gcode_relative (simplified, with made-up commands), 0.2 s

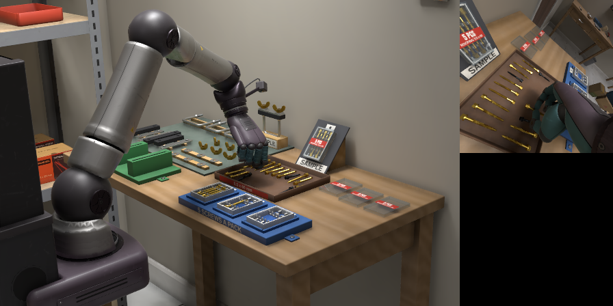R 572 95 36, 2 18 -98, -4 -98 -18, 0, tips 18 38 106, 19 54 108, 6 44 69, -10 40 61, -21 40 55. Base. Camera -537 -1192 653, 60 74 -32, 77 -64 -4

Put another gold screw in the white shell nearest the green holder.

G91 G1 X-42.6 Y-13.2 Z8.7 A-1.8 B-0.9 C0.6 S0.0
M100 (middle) 0.0 0.1 -1.8
M100 (ring) 0.1 0.0 -1.8
M100 (little) -0.2 1.1 -1.6
